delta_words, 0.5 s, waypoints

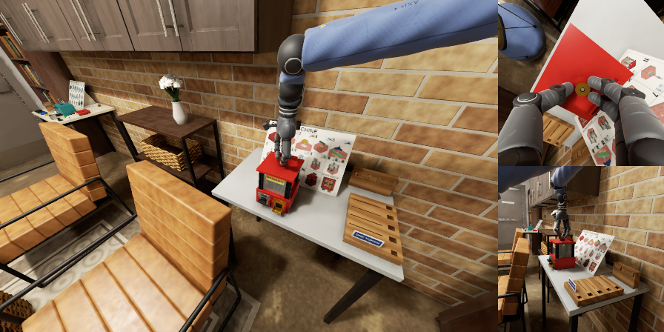R 128 378 562, 0 100 3, -2 -3 100, 25, tips 0 -25 176, 15 21 178, -15 25 178. Base. Head 4 37. Camera 586, -1 60 80, 100 2 0

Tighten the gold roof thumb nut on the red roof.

R right 2 ccw 37 open 5t500498500i500506500m500502500 B500500500
